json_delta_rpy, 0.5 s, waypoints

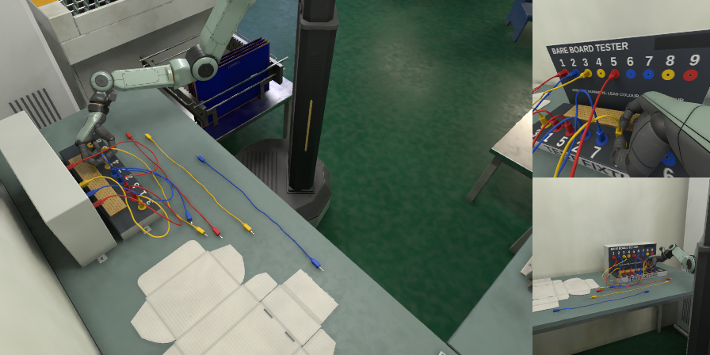R 573 439 820, -42 47 -77, 73 68 1, 0, tips 24 42 129, 28 68 131, 8 54 76, -14 52 67. Base. Camera 28 1259 1761, 1 -63 -78, -100 -2 0

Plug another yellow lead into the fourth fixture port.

{"arm": {"position": {"x": -0.9, "y": 0.0, "z": -7.7}, "thumb": {"thumb_x": 3.9, "thumb_y": 20.4, "thumb_z": -11.2}, "index": {"index_x": 0.3, "index_y": -19.0, "index_z": -12.2}, "middle": {"middle_x": 0.0, "middle_y": 0.5, "middle_z": -0.7}, "ring": {"ring_x": 0.0, "ring_y": 0.0, "ring_z": 0.1}}}
